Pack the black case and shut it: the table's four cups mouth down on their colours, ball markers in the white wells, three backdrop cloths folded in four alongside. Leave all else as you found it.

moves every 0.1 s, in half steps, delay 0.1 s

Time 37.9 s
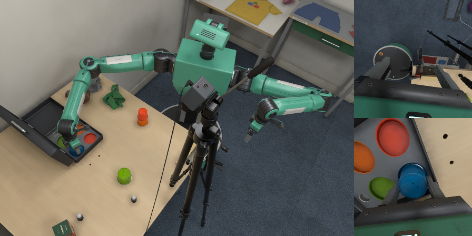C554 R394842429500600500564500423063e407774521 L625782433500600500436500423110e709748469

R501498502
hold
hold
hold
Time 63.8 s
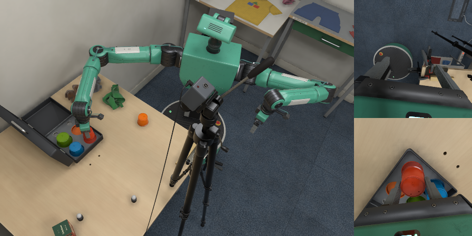C554 R408833450500600500526500403054e416772543 L635782447500600500436500423110e719748483

R502526500
R502512500
hold
hold
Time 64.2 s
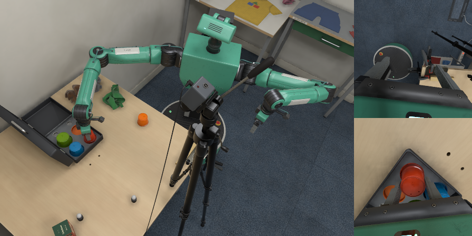C554 R408836450500600500526500403054e416773542 L635782447500600500436500423110e719748483

hold
R501498502
hold
R501502504
R501506504500498502500
R499508504
R499508504
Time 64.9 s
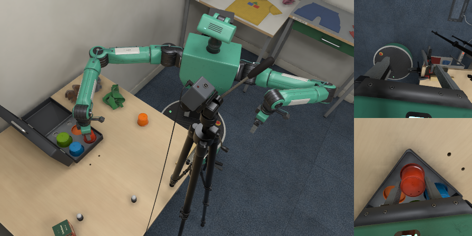C554 R408838450499600500527500404054e416774543 L635782447500600500436500423110e719748483

R499508504
R501508502
R501508502
R501506502
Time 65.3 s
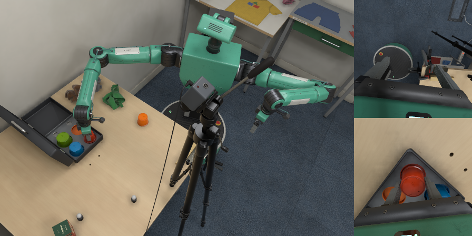C554 R408840450499600500527500404055e416774543 L635782447500600500436500423110e719748483

R500506502
R500506500
R502508500
R502508500
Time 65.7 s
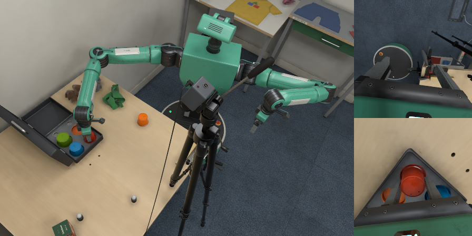C554 R408842450499600500527500404055e416775543 L635782447500600500436500423110e719748483

R501506502
R501498502
hold
hold
hold
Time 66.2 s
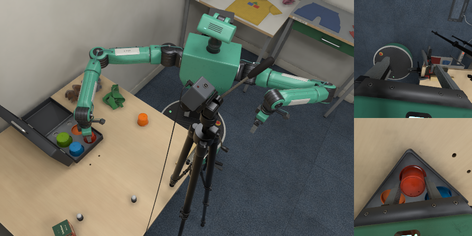C554 R408843450499600500527500404054e416775543 L635783447500600500436500423110e719748483

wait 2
R500498500500500500507
hold
R501498502
hold
R501496502
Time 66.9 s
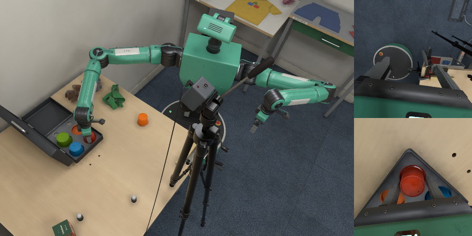C554 R408843450499600500527500404061e416775543 L635782447500600500436500423110e719748483

hold
hold
R502494500
R502478500
R502462500498500500500
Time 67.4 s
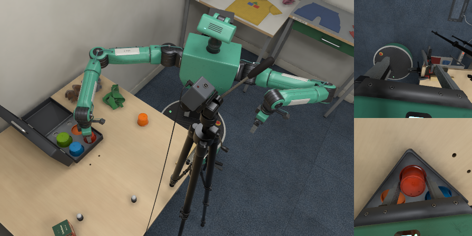C554 R408842450499600500527500404061e416775543 L635782447500600500436500423110e719748483

R501452502499502498500
R501454502
R500470502
hold
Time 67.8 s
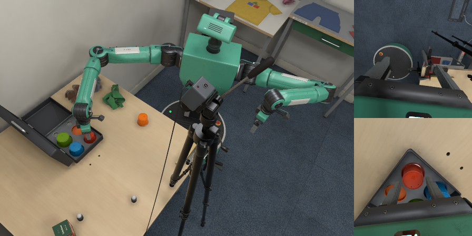C554 R408833450501600499526499403061e416773544 L635782447500600500436500423110e719748483

hold
R502498500
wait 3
R502496500
hold
hold
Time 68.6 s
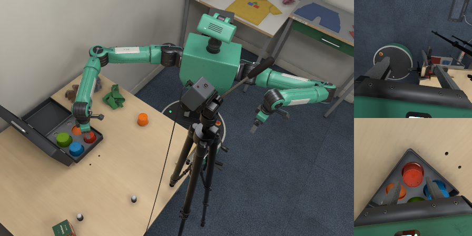C554 R408832450501600500526499403061e416773543 L635782447500600500436500423110e719748483

hold
R522498512
R544496523500500500503
R565494535
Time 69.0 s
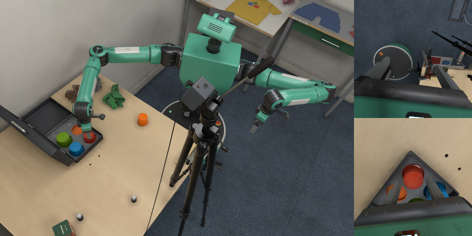C554 R412832452500600500526499403065e415773546 L635783447500600500436500423110e719748483

R578492542
R585494546
R589494547500500500504
R591494548
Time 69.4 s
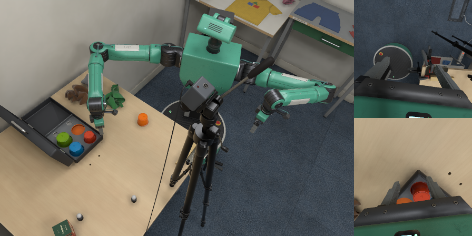C554 R429831461500600499526499403068e414774553 L635782447500600500436500423110e719748483

R589494549
R589494547
R589494547502500500504
R587494547e501494504
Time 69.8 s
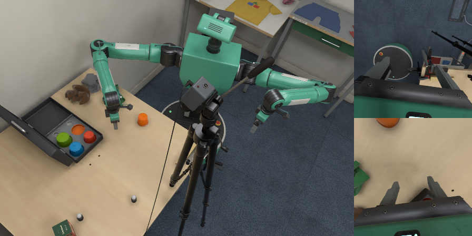C554 R448830470499600499526500403072e414774558 L635782447500600500436500423110e719748483

R589494547e500494500
R589494547e501492494
R589494547500498498505e501498486
R588494545e500498484
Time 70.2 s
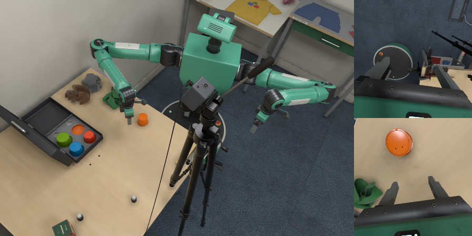C554 R466830480499600499526500403077e414773557 L635783447500600500436500423110e718749483

R584498544
R567506535
R547518526
R527530515
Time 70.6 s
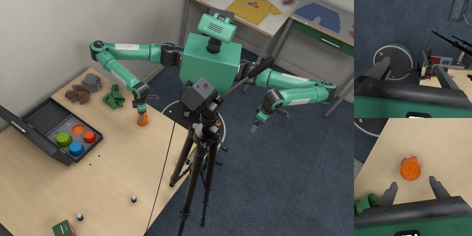C554 R480831487499600500527500404077e414773553 L635783447500600500436500423110e718748483

R512538509500500500497
R503542503
R501544502
R500536502
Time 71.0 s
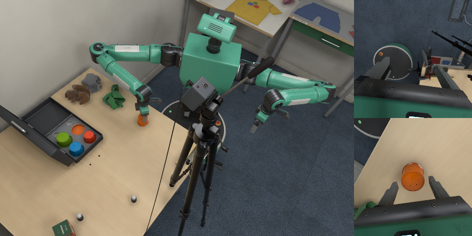C554 R482840488499600500527500404074e415775551 L635783447500600500436500423110e718748483

R500526502
R500514502
hold
hold
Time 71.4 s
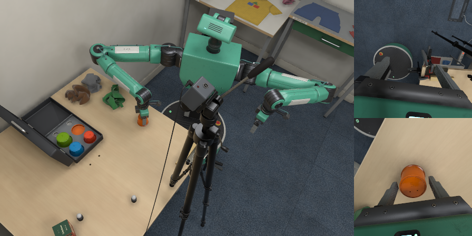C554 R482844488499600500527500404074e415777551 L635783447500600500436500423110e718748483

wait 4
R500500502
hold
hold
hold
R500498500500500500497
hold
hold
R501498502500500500497
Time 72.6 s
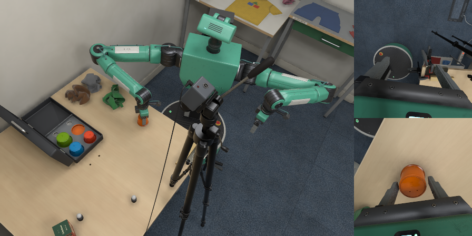C554 R481844488500600500526500404071e415777551 L635783447500600500436500423110e718748483

hold
R500498502500500500497
hold
R500498502500500500497
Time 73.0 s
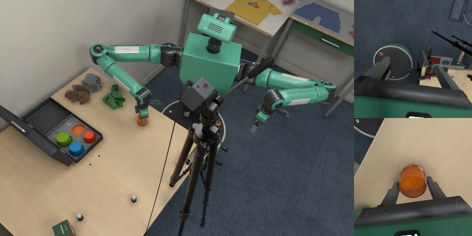C554 R481844488500600500526500404065e415777551 L635783447500600500436500423110e718748483

hold
R501500502500500500497
hold
R502500500500500500497
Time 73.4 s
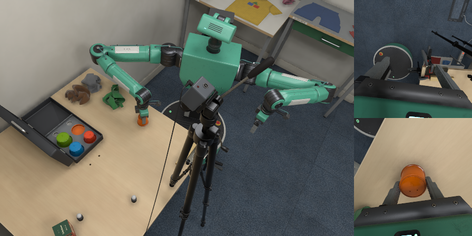C554 R481844488500600500526500404060e415777551 L635783447500600500436500423110e718748483

hold
hold
R500498502
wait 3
R500486502
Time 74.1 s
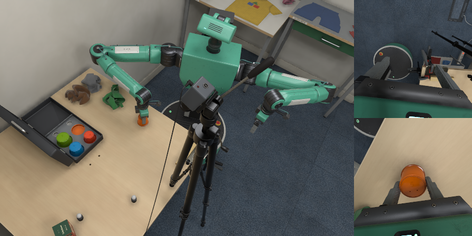C554 R481844488500600500526500404059e415777551 L635783447500600500436500423110e718748483

R500470502
R500452500
R500442500
R496442499e501478504
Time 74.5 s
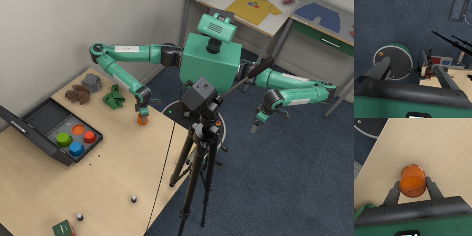C554 R481837488500600500526500404059e414775552 L635782447500600500436500423110e718748483

R484448496
R459462490
R434476483
R416488481
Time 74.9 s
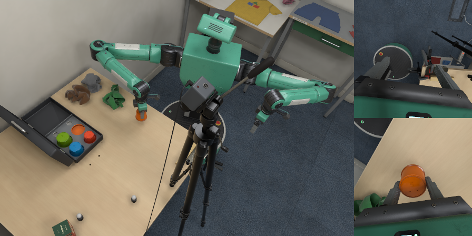C554 R476827486500600500527500404059e414772557 L635783447500600500436500423110e718749483

R410494480
R409494477
R409494477
R409494477
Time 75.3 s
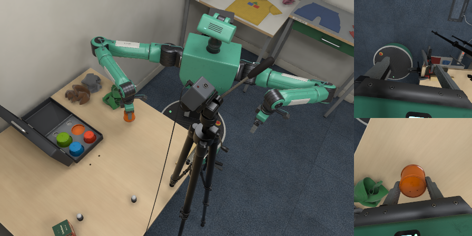C554 R457826481500600500527500404059e414774565 L635782447500600500436500423110e718749483

R409494477
R409494477
R408494479
R408494479
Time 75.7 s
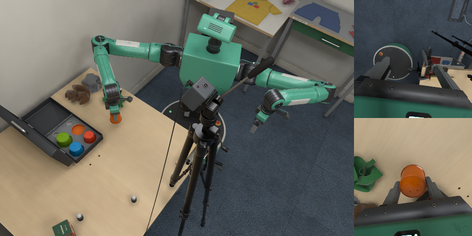C554 R437825476500600500527500404059e414774567 L635782447500600500436500423110e718749483

R411494478
R409494477
R409494477e501494482
R409492477e502490474
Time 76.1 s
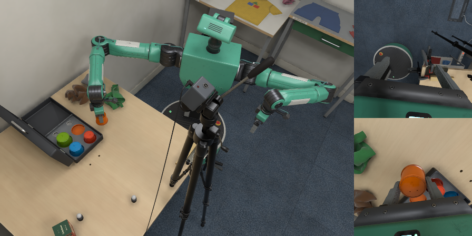C554 R418824472500600500526500404059e414774564 L635782447500600500436500423110e719748483

R411492476
R411492476
R413496478
R426504482
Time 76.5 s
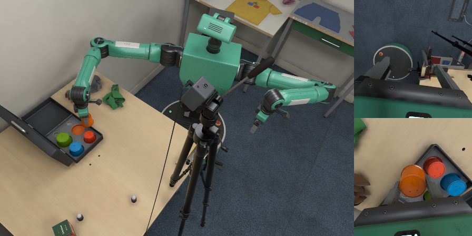C554 R399823467500600500526500404059e414772558 L635782447500600500436500423110e718749483

R444514486
R467524492
R484530496
R496536499
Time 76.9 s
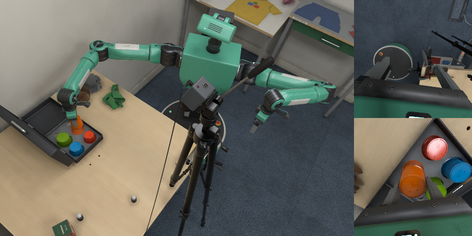C554 R388827464500600500526500404059e414773554 L635782447500600500436500423110e718749483

R500540500
R501536502
R503526503
R504512501
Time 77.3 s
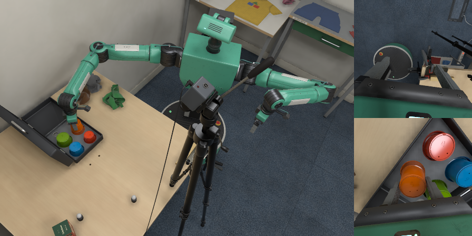C554 R388835464500600500526500404059e414775553 L635782447500600500436500423110e719749483

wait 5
R501496502
hold
hold
hold
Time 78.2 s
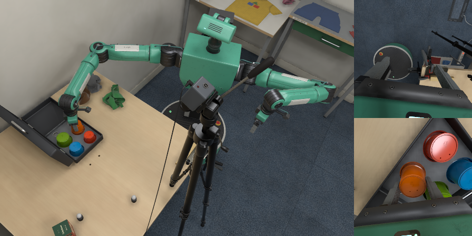C554 R388836464500600500526500404059e414775553 L635782447500600500436500423110e718749483

hold
R502502500
R502506500
R501506502
R501506502
R501506502
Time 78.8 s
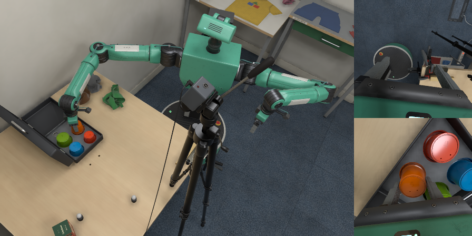C554 R388838464500600500526500404059e414775553 L635782447500600500436500423110e718749483

R502506500
R502506500
R501506502500502498500
R501506502
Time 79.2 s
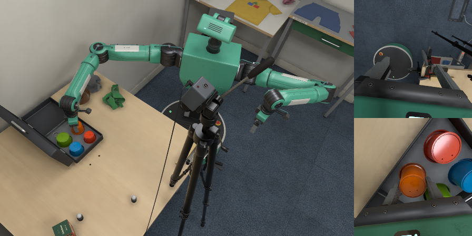C554 R388840464500600500526500404059e414776553 L635782447500600500436500423110e718749483

R502506500
R502506500
R501506502
R501506502
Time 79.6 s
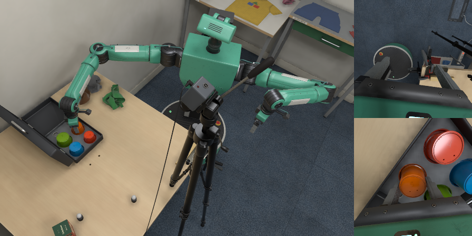C554 R388842464501600500526500403059e414776553 L635782447500600500436500423110e718749483

R502506500
R502498500
hold
hold
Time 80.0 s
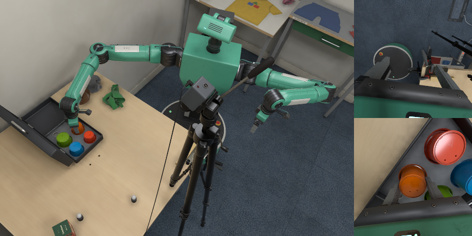C554 R388842464500600500526500403059e414776553 L635783447500600500436500423110e719749483

hold
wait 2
R500496502500500500507
hold
hold
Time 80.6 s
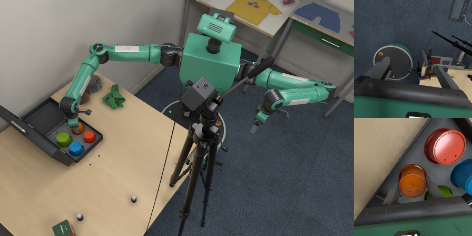C554 R388842464501600500526500403066e414776553 L635782447500600500436500423110e718749483

R502498500
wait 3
R502476500498500501500
R504454501
R503442503500498502500
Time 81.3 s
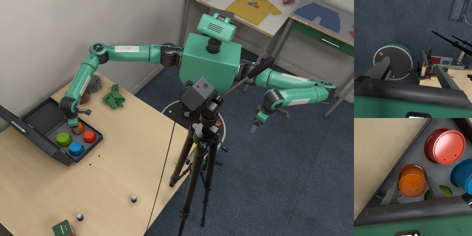C554 R388840464500600499526499403066e414775554 L635782447500600500436500423110e718749483

R503446503
R501466502
hold
hold
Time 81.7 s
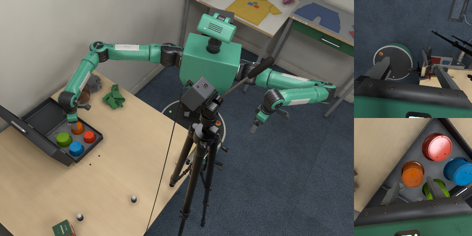C554 R388831464500600500527500404066e414774554 L635782447500600500436500423110e718749483

hold
R519494490500502500500
R540488479500502500497
R562484468500504500500
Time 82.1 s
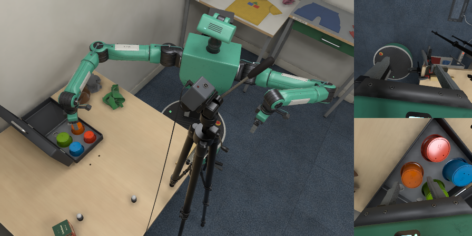C554 R392830462500600500526500403063e414774553 L635782447500600500436500423110e718748483

R576482461500506500500
R583482457500506500500
R585482457500506500500
R583484457499506498500e507490456
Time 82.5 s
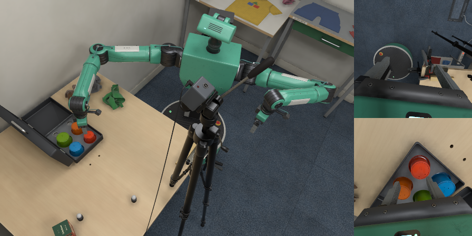C554 R408827453499600500521500402063e415774546 L635783447500600500436500423110e718748483

R583484455499506498497e508490451
R582486454500506500500e511492447
R580490454500508500500e513496441
R580494452500510500500e517496442
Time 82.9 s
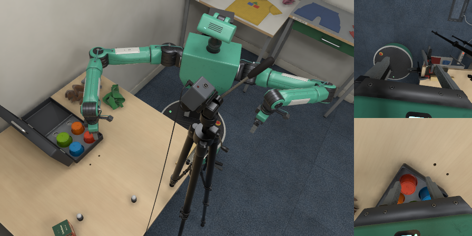C554 R425825443500600500517500401060e417772536 L635783447500600500436500423110e719748483

R578498452500512500497
R576500451500514500500
R579498448498514500500
R579504450498514500500
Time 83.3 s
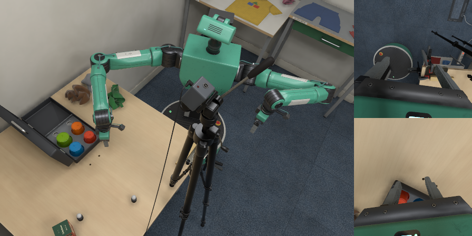C554 R441825432500600500507500400057e421771524 L635782447500600500436500423110e718749483

R577504449500514500497
R577504447500514500500
R577504447500514500500
R577502447498514500500
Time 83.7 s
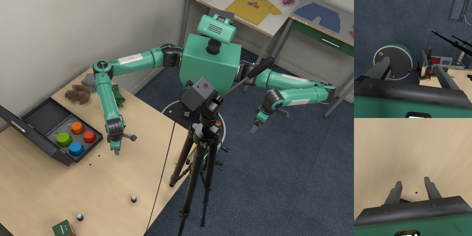C554 R457826421500600500497500400054e428772510 L635783447500600500436500423110e718749483

R577502449498514500497e544496433
R577502449498514500500
R574504451500514500500
R564504458500510500500
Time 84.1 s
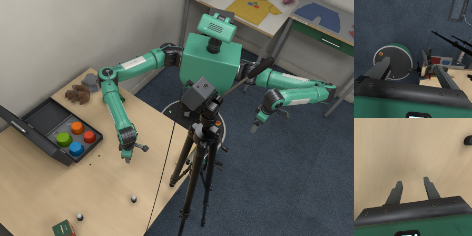C554 R473827410500600500486500401051e437771496 L635783447500600500436500423110e719748483

R549500469498508500500
R525498484
hold
hold
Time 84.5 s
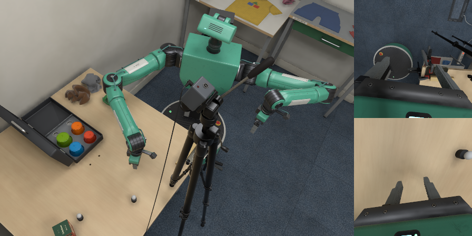C554 R480827405500600500483500401051e442772491 L635783447500600500436500423110e719748483

R499500504
B501500500
B507496500
B520489500
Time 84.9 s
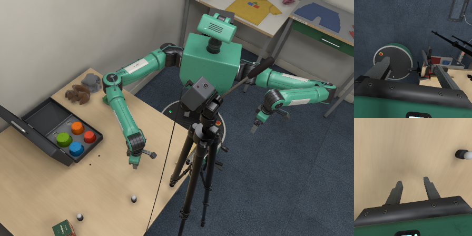C554 R480827405500600499483499401051e441772491 L635782447500600500436500423110e718748482

B533482500
B544477500
B549474500
B549474500
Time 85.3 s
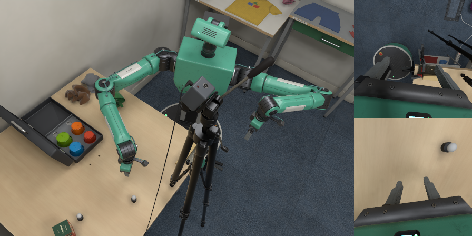C554 R467828390501600500483500401051e429772476 L622783432500600500436500423110e705748468

B544477500
R502492507500500502500 B535482500
R503494505 B523488500
hold
